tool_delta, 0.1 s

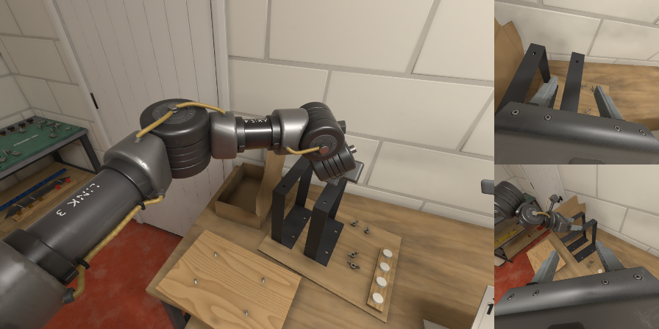R 394 238 279, -43 50 75, 87 0 49, 70. L 252 406 511, 43 64 64, 83 0 -56, 70. Base. Camera 724, 0 60 80, 100 0 0

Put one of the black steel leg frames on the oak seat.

R500500500 L495499508500500500500 B500500500
